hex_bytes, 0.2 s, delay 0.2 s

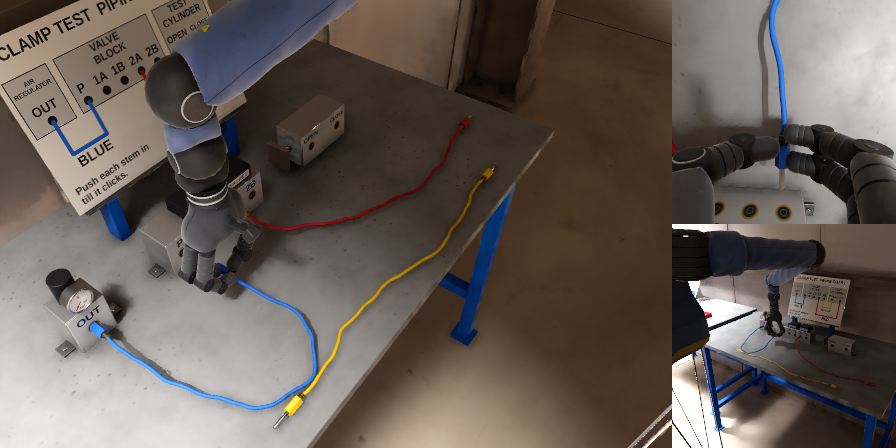R -187 756 601, 1 100 0, -60 0 -80, 4, tips 0 -16 159, 15 9 162, -15 13 161. Base. Camera 807, 0 73 69, 100 1 0

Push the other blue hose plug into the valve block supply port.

7EC7FD810800800800FFF80080F7F5800800800800800800800800800
